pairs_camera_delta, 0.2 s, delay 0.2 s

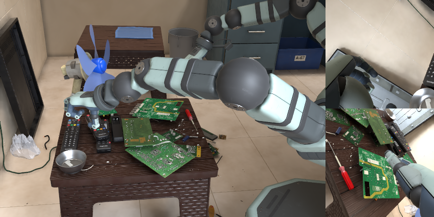R 116 -103 1310, 6 89 46, -86 28 -43, 25, tips 47 87 62, 23 120 81, 4 129 86, -14 122 82. L -216 31 944, -34 76 56, 86 49 -14, 33, tips 12 -8 92, 13 -71 93, 6 -37 62, -8 -33 55. Camera 644, 3 -88 -48

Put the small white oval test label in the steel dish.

done
